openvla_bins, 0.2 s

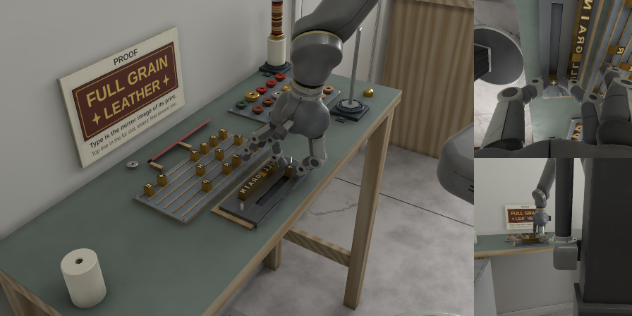R 114 14 1008, -9 77 63, -81 -42 40, 12, tips 0 -18 175, 30 94 176, 0 17 178, -30 95 176. Base. Camera 631, -3 -82 -57

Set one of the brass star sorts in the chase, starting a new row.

128 128 128 128 128 128 27 128 125 128 128 128 128 128 132 128 128 129 128 128 128 128
